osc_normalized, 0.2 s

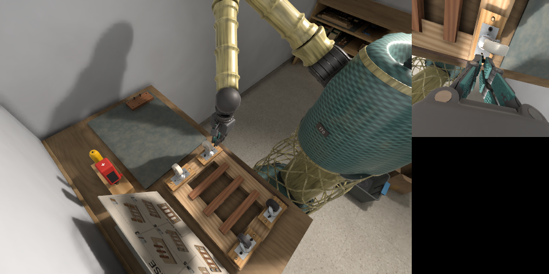R 561 -151 971, 1 0 -100, 42 -91 0, 8. Base. Camera 821 259 1652, -25 -52 -81, -94 33 8

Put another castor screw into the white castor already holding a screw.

[0.002, 0.004, -0.040, 0.000, 0.000, 0.000, 1.00, 0.000, 0.000, 0.000]
